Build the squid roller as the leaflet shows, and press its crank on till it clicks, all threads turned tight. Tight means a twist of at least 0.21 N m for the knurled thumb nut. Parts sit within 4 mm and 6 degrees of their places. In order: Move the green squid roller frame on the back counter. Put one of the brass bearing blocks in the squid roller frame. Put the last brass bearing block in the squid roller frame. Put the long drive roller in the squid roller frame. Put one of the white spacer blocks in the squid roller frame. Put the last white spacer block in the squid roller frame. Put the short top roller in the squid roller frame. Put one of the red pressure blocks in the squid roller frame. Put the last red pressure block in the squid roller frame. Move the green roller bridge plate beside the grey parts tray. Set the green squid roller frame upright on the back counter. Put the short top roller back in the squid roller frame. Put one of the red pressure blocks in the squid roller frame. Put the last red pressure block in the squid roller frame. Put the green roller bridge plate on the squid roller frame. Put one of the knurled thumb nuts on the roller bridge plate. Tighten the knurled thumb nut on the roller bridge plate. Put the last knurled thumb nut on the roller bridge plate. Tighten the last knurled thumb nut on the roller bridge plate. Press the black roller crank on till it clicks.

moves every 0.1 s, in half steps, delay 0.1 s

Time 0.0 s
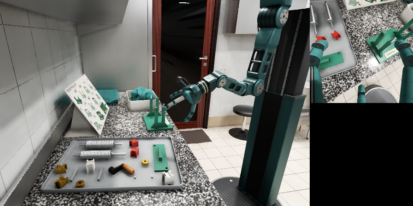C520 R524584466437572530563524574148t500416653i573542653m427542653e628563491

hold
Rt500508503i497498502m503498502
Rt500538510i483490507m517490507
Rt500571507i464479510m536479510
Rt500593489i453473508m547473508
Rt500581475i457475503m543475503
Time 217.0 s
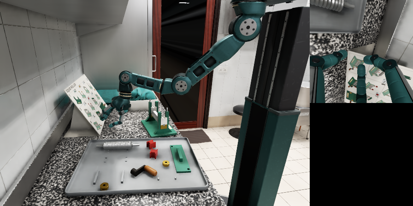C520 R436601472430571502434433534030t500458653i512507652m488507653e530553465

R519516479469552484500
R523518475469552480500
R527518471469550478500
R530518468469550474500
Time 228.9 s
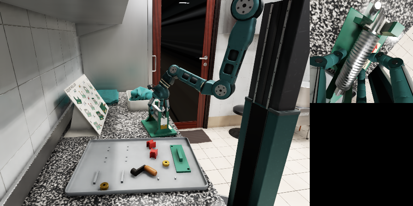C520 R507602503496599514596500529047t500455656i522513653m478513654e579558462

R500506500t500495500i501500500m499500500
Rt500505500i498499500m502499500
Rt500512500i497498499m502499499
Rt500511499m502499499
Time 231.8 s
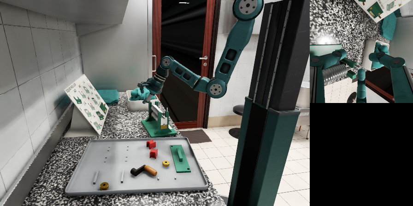C520 R486580508455565562515437577049t500455653i524514653m477514653e571557463

R462486466530446490500
R462488462528444491500
R464490458528444491500
R468492456528446491500
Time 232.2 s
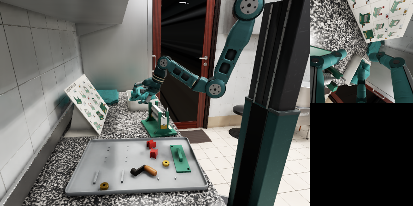C520 R477577500435556552481422560049t500455653i524514653m477513653e569556462

R471498449527444489500
R475500447525444489500
R479504445525444489500
R483508441527444489500
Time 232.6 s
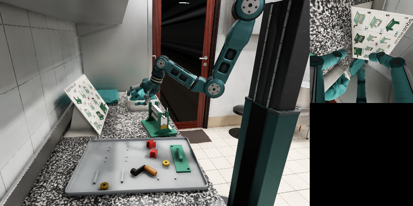C520 R470576489422553533455415529049t500455653i524514653m477513653e567556461

R487514441527446489500
R493518440527446489500
R497522440527444489500
R501526440527444489500
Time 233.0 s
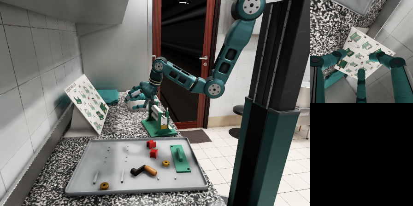C520 R467579476417555511444418490049t500455653i524514653m477513653e566556459

R507528442527446487500
R511530443527446487500
R515532447527446487500
R519532451527446485500
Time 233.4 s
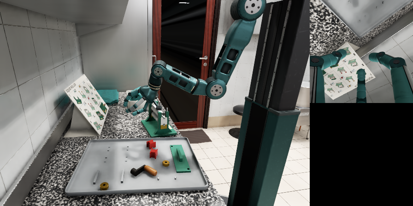C520 R468585463423563489449429451049t500455653i524514653m477513653e566556456

R524532453527446485500
R526534457529446484500
R532534462529446482500
R534532468529448482500
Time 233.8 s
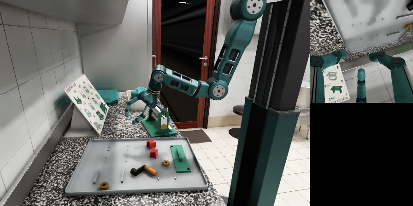C520 R474592452439575476468448421049t500455653i524514653m477513653e567556454

R535532472529448480500
R537532476529448480500
R537528482529448480500
R539528488529448478500
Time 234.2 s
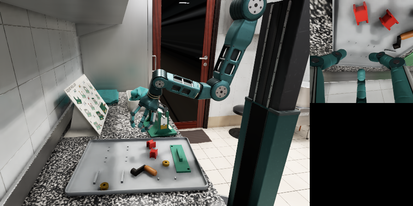C520 R482600446461588474497470405049t500455653i524514653m477513653e568556452

R538524492529450478500
R536520496529452480500
R532516498525458483500
R526512501521466485500
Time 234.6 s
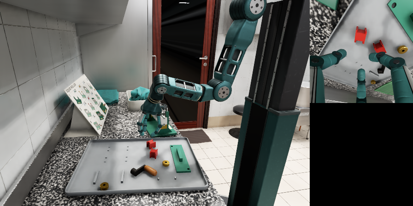C520 R491605444484597484531489405049t500455653i524514653m477513653e569557451

R520508503517472487500
R516506505515478489500
R512504503512482491500
R510504503510486493500
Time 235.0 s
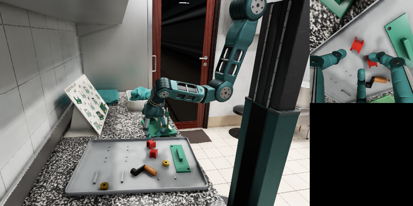C520 R496608445496600496550498414049t500455653i524514653m477513653e570557450

R506502502506492496500
hold
hold
hold
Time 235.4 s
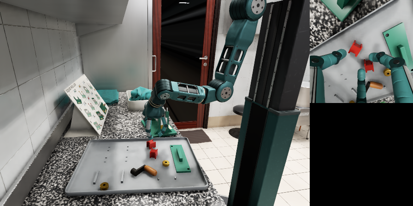C520 R497608445500600500556500417049t500455653i524514653m477514653e570557449

Rt500498500i490494501m510494501
hold
Ri489494500m511494500
Ri491495499m509495499
hold
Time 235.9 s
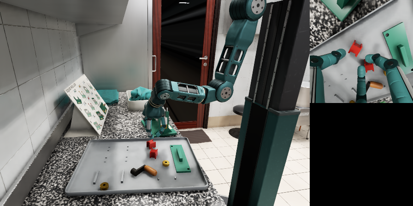C520 R497608445500600500556500417037t500454653i515509654m485508654e570557449

hold
hold
hold
hold
R500518500
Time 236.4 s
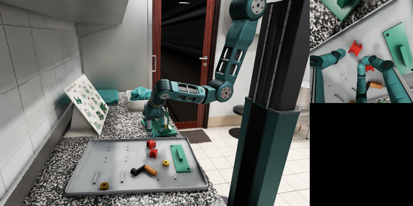C520 R497608445500600500556500417028t500454653i509505653m491505653e570557449

R500536502
R500542502
R500540500
R500534500
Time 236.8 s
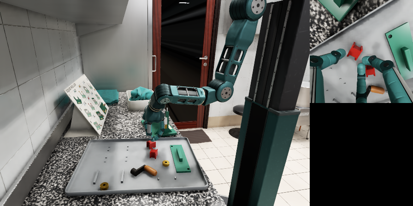C520 R497614446500600500556500417028t500454653i509505653m491505653e570557449

R498528502
R498522502
R498516502
R498508502
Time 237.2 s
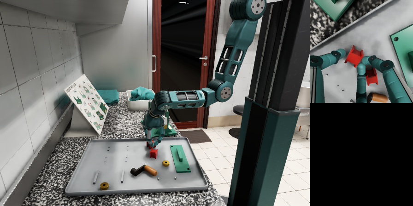C520 R497621446500600500556500417028t500454653i509505653m491505653e570557449

hold
hold
Rt500511500
Rt500515500
hold
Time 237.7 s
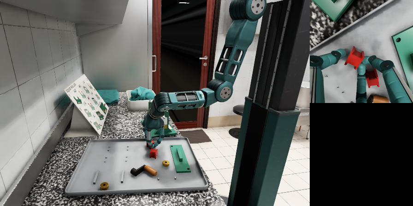C520 R497622446500600500556500417027t500455653i509505653m491505653e570557449

Rt500509499
Rt500512498i499500499m500500499
Rt500516496
Rt500519495i498499498m501499498
Rt500521493i497498498m503499498
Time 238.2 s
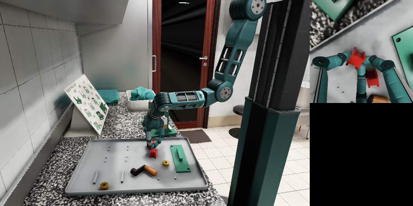C520 R497622446500600500556500417021t500466654i510506653m490506653e570557449

Rt500522492i496498497m504498497
Rt500523490i495497497m505497498
hold
hold
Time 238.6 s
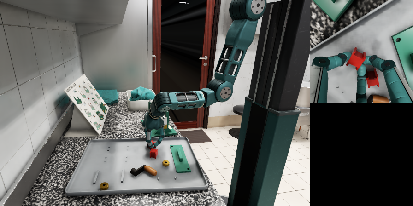C520 R497622446500600500556500417021t500467653i510506652m490506652e570557449

R498486502
R498470502
R498456504500502500500
R498452506
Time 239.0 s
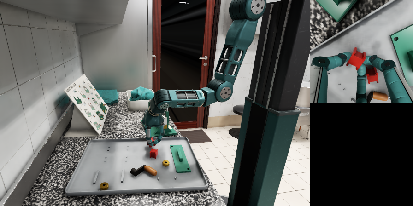C520 R497618446500600500556500417021t500467653i510506652m490506653e570557449

R498468504
hold
R500498500
hold
R500496500
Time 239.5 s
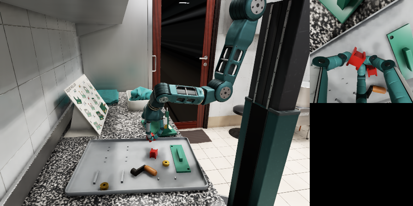C520 R496612447500600500555500417021t500467653i510506652m490506653e570557450

R498482504502502500500
R499466510
R499450516500504502500
R501438524500506500500
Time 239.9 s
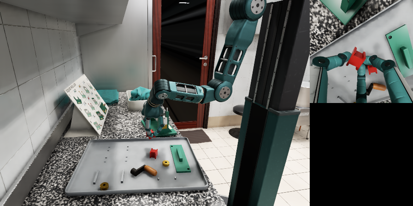C520 R496609448500600501555501416021t500467653i510506652m490506653e569556450

R504426534502508500500
R508418542502510500500
R517420549500512500500
R525426557500514498500
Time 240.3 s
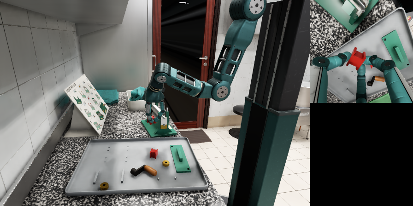C520 R497593455499600501549501413021t500467653i510506652m490506653e568556451

R533442562500516498500
R537458564500516500500
R541478558500516500500
R541494552500514500500
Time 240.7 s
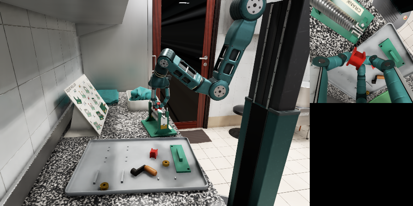C520 R505580470499600500538501407021t500467653i510506652m490506653e568556454

R534502540500512498500
R528506529500510498500
R515504515
R504502506
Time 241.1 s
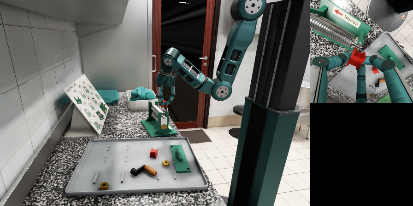C520 R512580478500600500530500405021t500467653i510506652m490506653e572557456

hold
hold
R500514500500500502500
R498530500500500504500
R500534500
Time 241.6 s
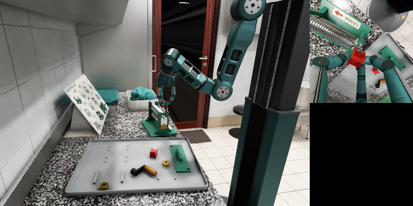C520 R512582478500600500530500405021t500467653i510506652m490506653e574558456

R500528498
R500524498
R500520500500500502500
R500520500
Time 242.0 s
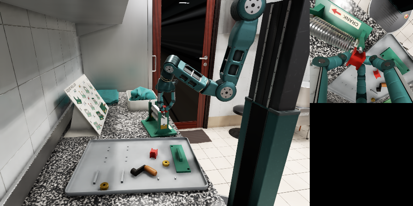C520 R512588478499600500530500405021t500467653i510506652m490506653e578558456

R502520500
R500520500
R500518500
R500510500
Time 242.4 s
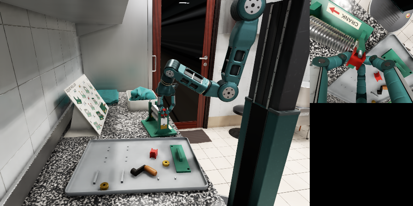C520 R512593478498600500530500405021t500467653i510506652m490506653e580558456

hold
Rt500502500i498499500m502499500
Rt500504500i497498500m503498499
Rt500493500i500500501m502499499
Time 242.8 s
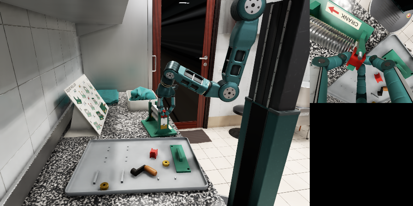C520 R512594478498600500530501405021t500467653i510506652m490506653e580559456

Rt500489499i502501499
Rt500485497i504502498
Rt500487497i503502499m500500499
Rt500499500i501501500m499501500
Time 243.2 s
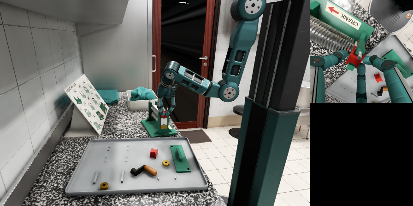C520 R512594478498600500530501405029t500456652i511506652m491505652e580559456

R500500500t500507502m498501500
Rt500509502m498501501
Rt500506501m498501501
Rt500505500m500500501
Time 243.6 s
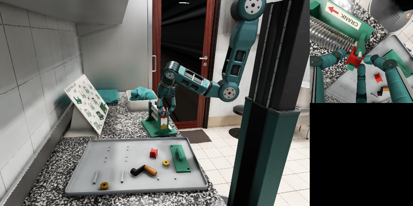C520 R512594478498600500530501405030t500456653i512507652m489506652e580559456

Rt500506500
Rt500506500m501499500
hold
Rt500501499
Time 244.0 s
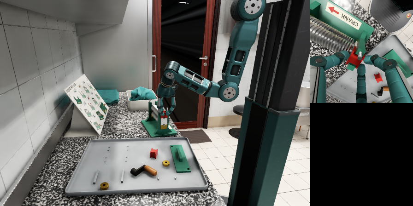C520 R512594478498600500530501405026t500463653i512507652m489506653e580559456

Rt500497499m501499499
R500500500t500494499m502499498
R498486500500500502500t500493500m502499498
R496474500502502504500t500498500m501499499
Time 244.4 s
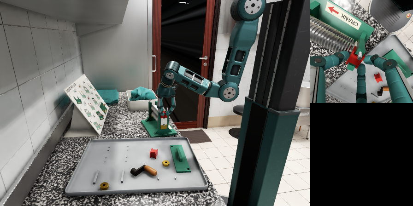C520 R512594478498600500530501405027t500461652i512507652m490506653e580559456

R492472502507504510500t500501501m500500501
R486476507511506515500t500501501m498501501
R481484511515508523500
R473490511520510531500t500499500m498501500
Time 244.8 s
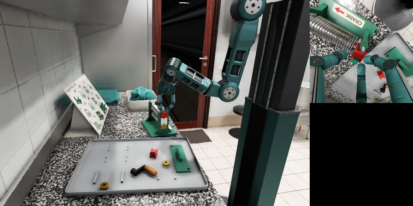C520 R510589479491599505527507404028t500459653i512507652m490506653e580559455

R464492510524508539500
R460490506526502547500
R458486496525492551500
R457484480523484553500
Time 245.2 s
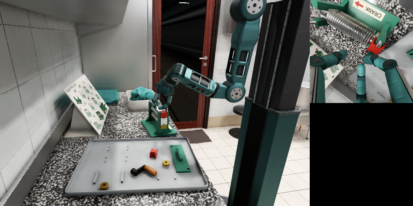C520 R503587481469593520518526405030t500458653i512507652m489507653e588559455

R460482462517476551500
R465482444514468547500
R474490427512460539500
R482502415510456530500
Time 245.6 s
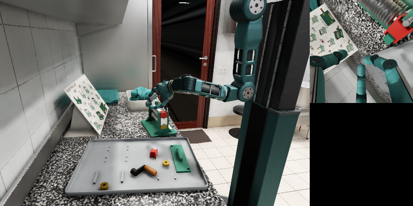C520 R492582474431568525517549415030t500458653i512507652m488507653e600558457

R489518412509456518500
R496534414510458505500
R500546426512464495500
R499550444513474487500
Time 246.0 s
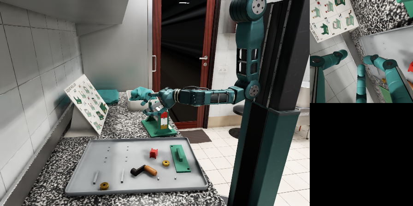C520 R489585455417556505536559428030t500458653i512507652m488507653e605557460

R498548466515488477500
R497546486514498469500
R502546494512502459500
R508546494509502451500
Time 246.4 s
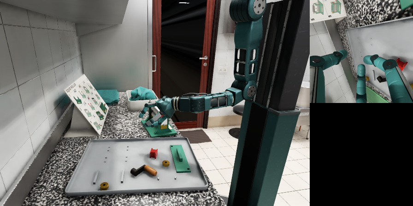C520 R489596446426568502553559439030t500458653i512507652m488507653e601558460

R515542483509496445500
R523536473507490444500
R526528463505480446500
R528520458503474450500
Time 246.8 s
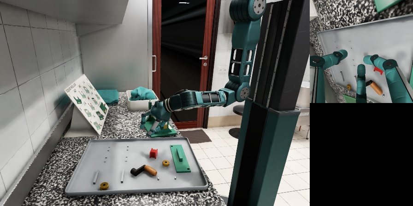C520 R492605444452588506570542443030t500458653i512507652m488507653e591559456

R526510461502472458500
R522502465500472466500
R517498471499476474500
R515498477499480480500
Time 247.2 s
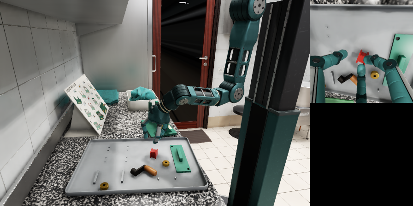C520 R499609434487599502591513461030t500458653i512507652m488507653e583559452

R511496481499482484500
R509496484497484488500
hold
R500500498500498498500
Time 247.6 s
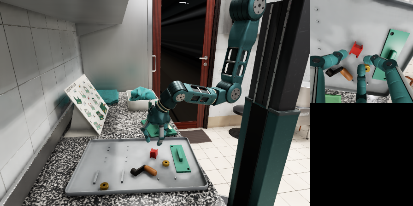C520 R502608429499600500597501474030t500458653i512507652m488507653e580558451

hold
hold
Rt500496500i497498500m503498500
hold
hold
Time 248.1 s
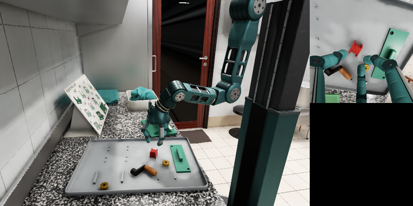C520 R502608429500600500597500475030t500457653i512507652m489507653e579558451

Ri498499500
hold
hold
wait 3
R500516500
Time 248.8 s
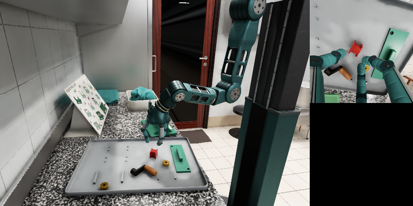C520 R502608429500600500597500475028t500454653i509505652m491505653e580558451

R500534500
R502542500
R500540500
R500534500
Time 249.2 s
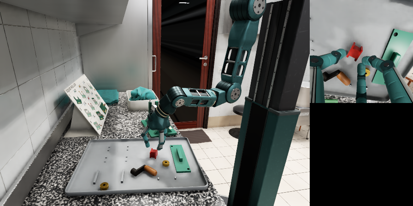C520 R502615429500600500597500475028t500454653i509505652m491505653e580558451

R498526500
R498520500
R496516500
R498510502
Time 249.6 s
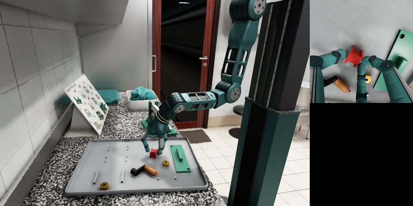C520 R502621429500600500597500475028t500454653i509505652m491505653e580558451

hold
hold
hold
Rt500515500
hold
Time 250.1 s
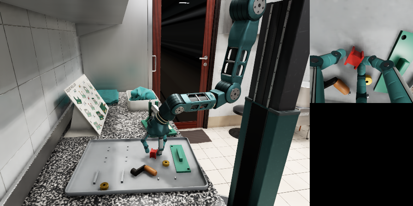C520 R502622429500600500597500475027t500454653i509505652m491505653e579558451

hold
Rt500510498
Rt500514497
Rt500517495i499500500
Rt500520494m501499499
Rt500522492i498499500m502499498
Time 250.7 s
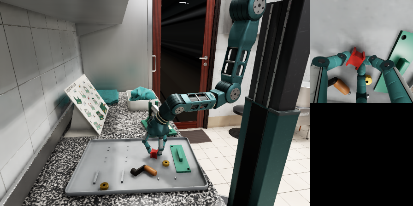C520 R502622429500600500597500475021t500466654i510506653m490506653e579558451

Rt500524490i497498500m503498498
hold
hold
R498484502500502500500
R494468504500504500500t500503499i498499497m503498499
